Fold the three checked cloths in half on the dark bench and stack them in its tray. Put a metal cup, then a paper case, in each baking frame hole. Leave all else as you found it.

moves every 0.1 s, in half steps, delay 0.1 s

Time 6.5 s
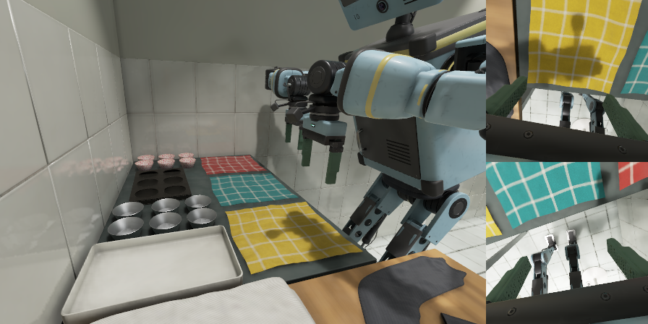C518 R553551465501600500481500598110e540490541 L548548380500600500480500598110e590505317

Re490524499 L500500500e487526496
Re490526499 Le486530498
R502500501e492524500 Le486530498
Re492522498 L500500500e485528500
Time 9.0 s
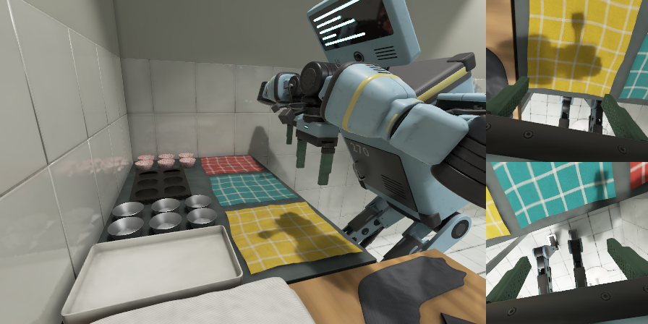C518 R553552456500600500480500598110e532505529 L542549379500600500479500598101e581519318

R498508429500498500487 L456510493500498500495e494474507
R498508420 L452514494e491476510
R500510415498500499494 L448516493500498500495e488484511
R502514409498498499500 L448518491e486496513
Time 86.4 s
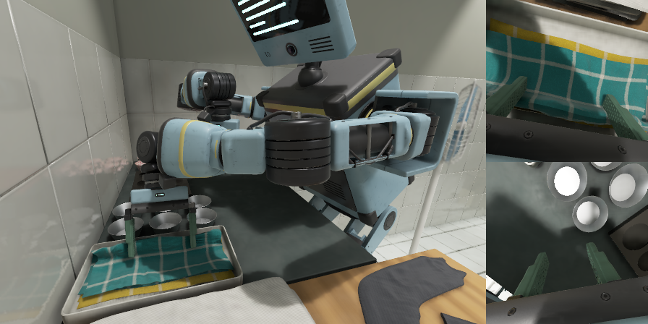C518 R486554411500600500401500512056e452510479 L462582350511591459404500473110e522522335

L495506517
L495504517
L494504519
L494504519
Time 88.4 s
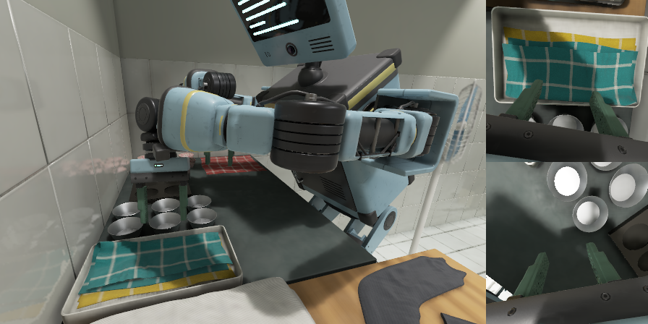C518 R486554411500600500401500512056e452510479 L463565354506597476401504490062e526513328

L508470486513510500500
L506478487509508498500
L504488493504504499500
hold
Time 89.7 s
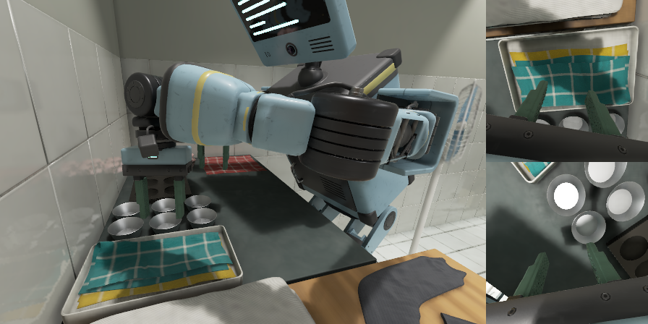C518 R481555401500600500401500512056e453511469 L466558342503599490400503504055e535513318

R470508426 L505496441512508503500
R471506429 L505496447510508503500
R472506433e520498447 L506498458508506502500
R476506439e520496452 L505498470506504502500
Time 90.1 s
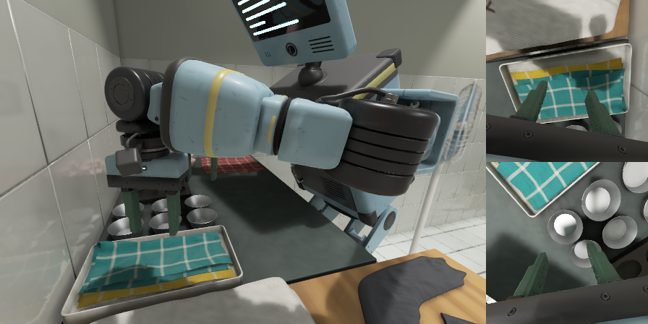C518 R475556385500600501401500512056e457511457 L467558330500600498401501510055e541514313

R481504451e517500463 L503498484
R485502466e514496473
R491502483e506498487 L500500500500500500500
hold
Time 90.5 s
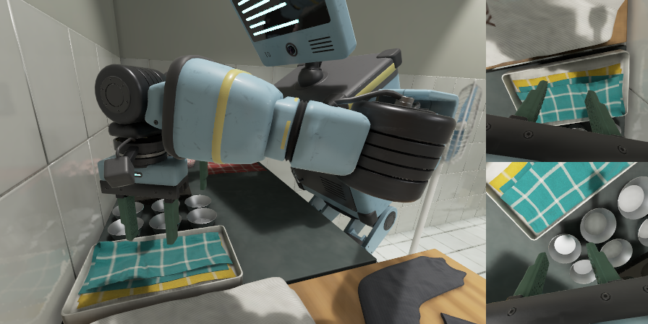C518 R471557375500600500401500512056e460510451 L467557326500600500401500511055e542514312

L500506500501500498500
L498494499
hold
hold
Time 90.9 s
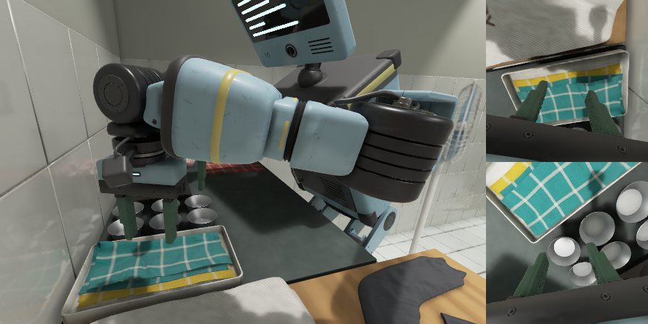C518 R471557375500600500401500512056e460511451 L467557327500600500401500512055e541515312

hold
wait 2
B499500498
B498500492
B496499484
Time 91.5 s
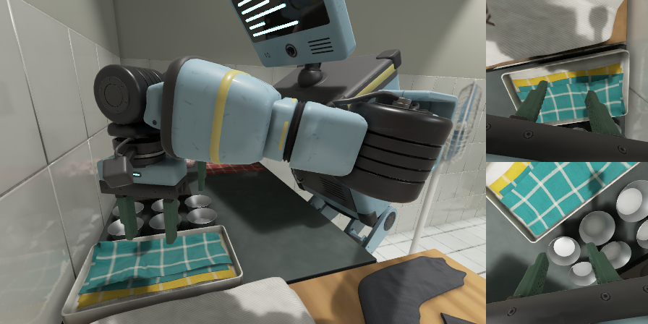C518 R471557376500600500401500513056e461511452 L466557328500600500401500512055e541515313

B494499475
B492498467
B490498458
B488498451
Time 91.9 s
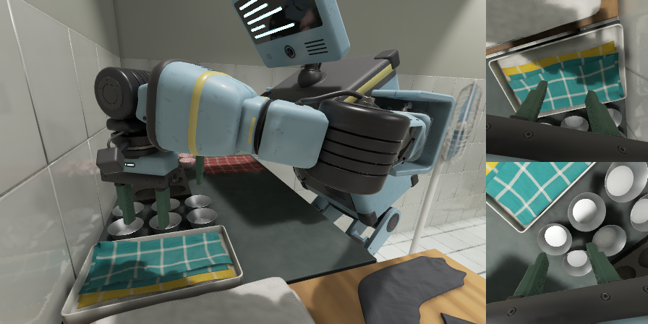C518 R468557387500600500402500520056e463511461 L460557339500600500402500520055e534515317

B487498445
L502500501 B485498439
B484498433
B482498428
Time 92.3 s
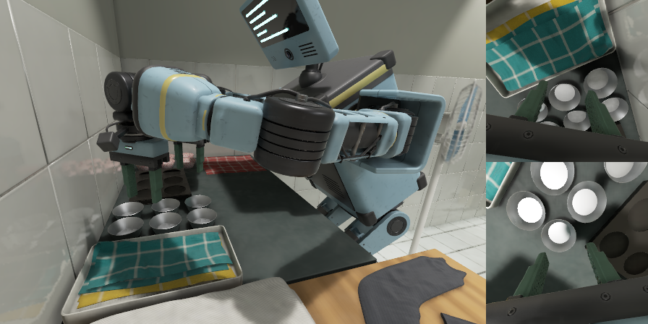C518 R465557411500600500407500537056e472511483 L449558365500600500407500537055e519515329

B482498424
B481498421
B481497419
B480497418
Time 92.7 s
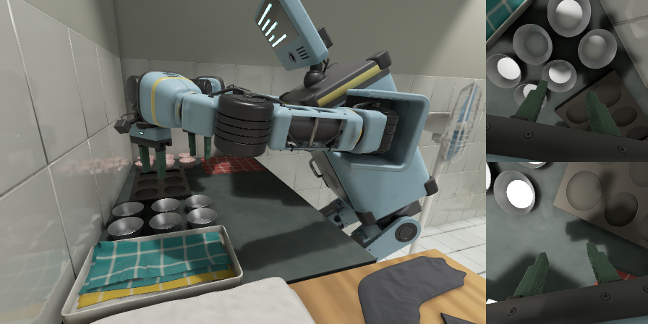C518 R469557447500600500420500560056e497511518 L441558407500600500420500560055e498515357

B480498418
B480498419
B481498420
B481497422
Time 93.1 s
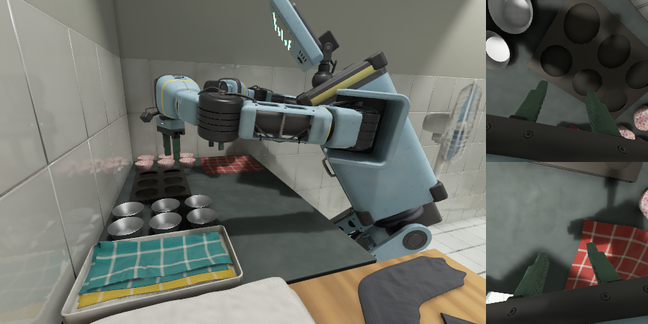C518 R481557479500600500437500578056e526511541 L444557447500600500437500578055e487515385

B482497426
B483498430
B485498435
B486498441
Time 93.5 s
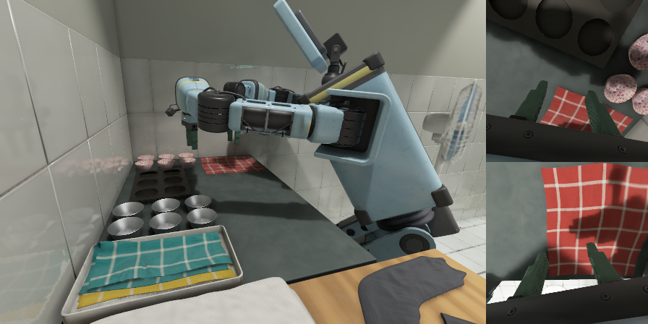C518 R496557501500600500453500588056e548511552 L454557477500600500453500588055e484515404

B487498448
B489498455
B491499462
B493499470
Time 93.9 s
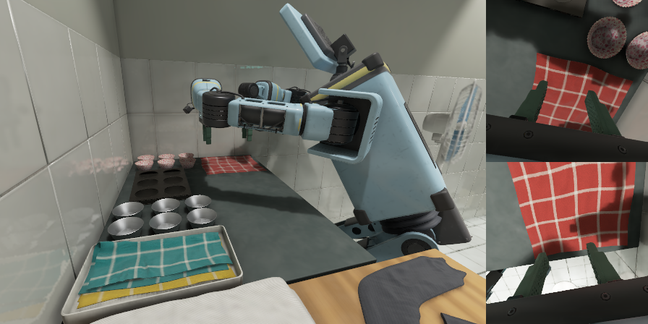C518 R511557518500600500468500595056e575511560 L466557501500600500468500595055e484515427

B495499478
B497499487
R500500500
hold
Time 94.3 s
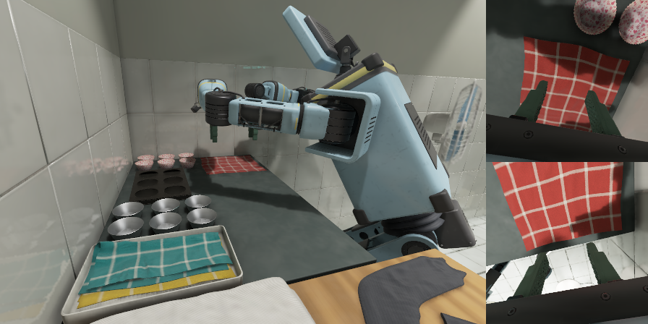C518 R516557522500600500473500596056e582511561 L470557507500600500473500596055e485515433

hold
hold
hold
R498512501 L497512503
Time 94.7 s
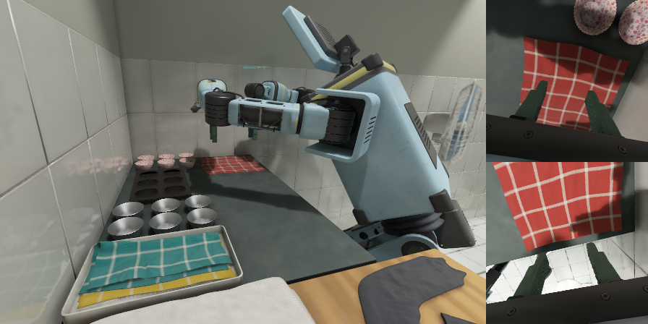C518 R516557522500600500473500596056e581511561 L470557506500600500472500596055e485515432

R495526503 L492526506
R494540505 L490540507
R494546505 L489546509
R494554505 L489552509
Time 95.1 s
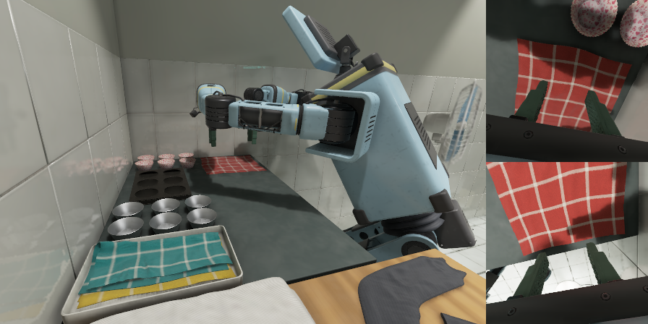C518 R515565523500600500473500596056e581515561 L468565508500600500472500596055e485518434

R494558505 L489558509
R495560503 L491560508
R497558503e500526500 L491558508
R497554503e502522501 L492554506
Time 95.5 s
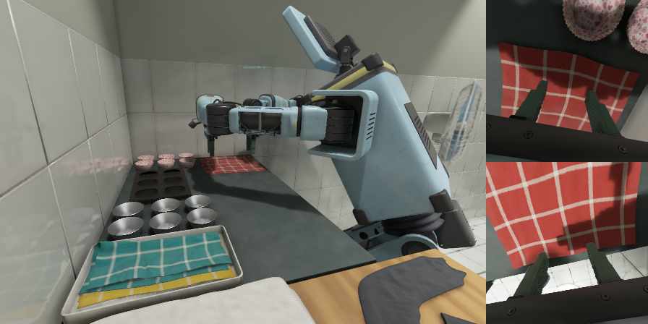C518 R514576523500600500473500596056e581521561 L466576510500600500472500596055e485523435

R497548503 L495548503
R498540501 L498540501
R500530500 L498530501
R500520500 L499522502
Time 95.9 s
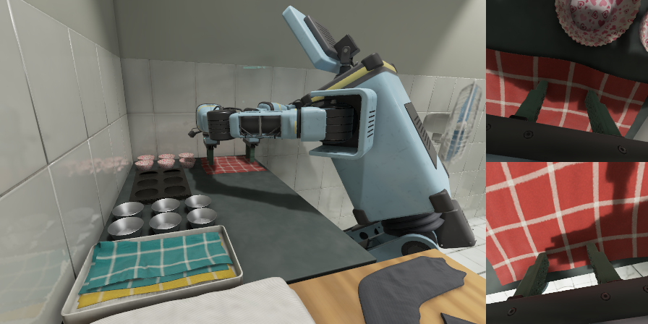C518 R513586524500600500473500596056e580526561 L465587510500600500472500596055e486529437

R500516500 L502514501
R500510500 L500508500
R500504500
L500504500
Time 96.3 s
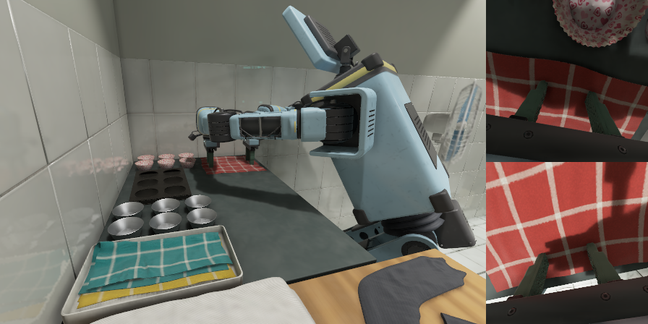C518 R514589524500600500473500596056e580528561 L465589510500600500472500596055e486530437

hold
hold
R500502500
R500504500
hold
R500504500500500500493 L498504499500500500493
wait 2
L500504500
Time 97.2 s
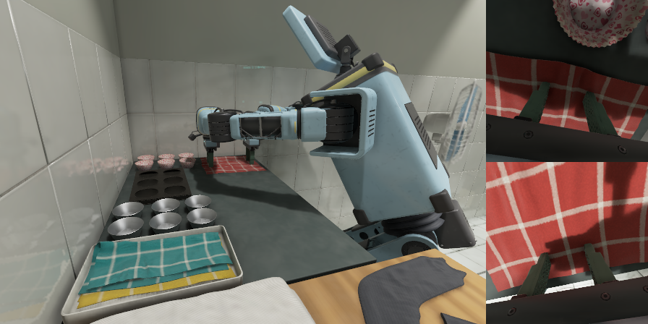C518 R514589523500600499473501596049e581528561 L465589510500600500472500596049e486530437

R499502502502500501494 L500504500500500500494
hold
hold
R499504504500500500494 L500504500500500500493
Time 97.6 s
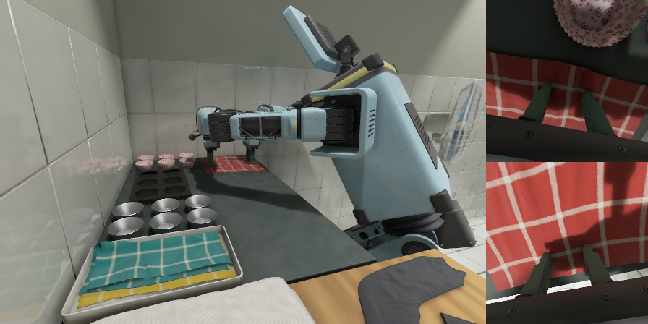C518 R514589523500600500473500596043e581528561 L465589510500600500472500596044e486530437

hold
hold
R499502502502500501494 L500504500500500500494
hold
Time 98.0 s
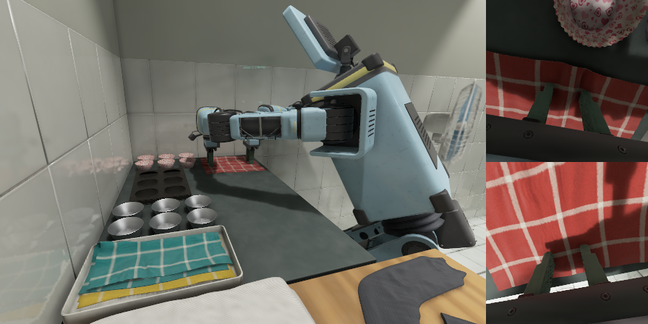C518 R514589523500600499473501596033e581528561 L465589510500600500472500596033e486530437

hold
R499504502500500500494 L499504502500500500494
hold
hold
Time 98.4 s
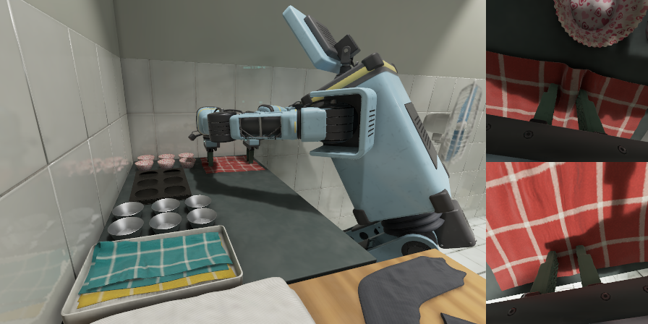C518 R514589523500600500473500596027e581528561 L465589510500600500472500596027e486530437

R499502504500500500494 L500504500500500500494
hold
hold
R500502500502500501494 L499504502500500500494
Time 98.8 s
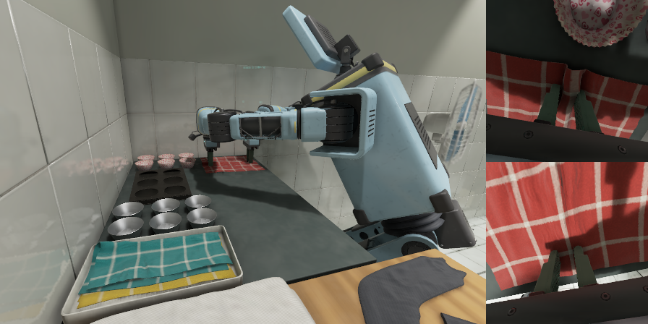C518 R514589523500600499473501596021e581528561 L465589510500600500472500596022e486530437

hold
hold
R499504502501500498495 L500504500500500500494
hold
